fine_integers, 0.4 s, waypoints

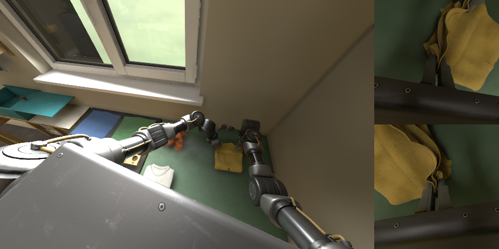R 578 -140 56, -8 -4 -100, 100 -2 -8, 7. L 550 -21 58, 14 -46 -87, -86 -50 12, 6. Base. Head 22 53. Camera 119 28 786, 56 23 -80, 38 -93 0
57785,-14025,5588,-22188,-21765,1372,735,54987,-2134,5841,23990,-13380,5137,571,0,0,0,3844,9254

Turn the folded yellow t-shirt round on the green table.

50797,-15462,15772,-23812,-23144,-5142,778,48500,-3465,16199,24883,-14082,9384,706,0,0,3,3820,9254
